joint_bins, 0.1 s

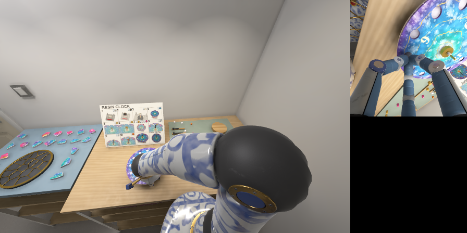R joints -39 2 14 139 -27 32 74, 301 229 99, 29 1 -96, 96 2 29, 1, tips 0 -9 147, 7 4 147, -7 4 147. Torso joints 530. Base. Camera 25 143 705, 77 -8 -64, -10 -99 0

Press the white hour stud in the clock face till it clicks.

128 128 128 128 128 128 128 0 128 128 128 129 128 127 128 128 127 128 128 128 128
